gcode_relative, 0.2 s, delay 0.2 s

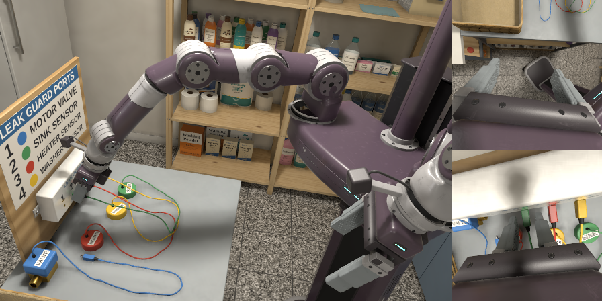R 643 -380 126, 34 -24 -91, -58 -81 0, 32. L 343 215 411, 27 -34 -90, -70 -72 6, 94. Base. Camera 696 426 832, -43 -69 -58, -88 47 10

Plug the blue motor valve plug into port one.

T1 G91 G1 X-6.3 Y22.8 Z9.4 A-0.3 B-0.3 C0.1 S31.8
T2 G91 G1 X-0.3 Y-0.3 Z0.2
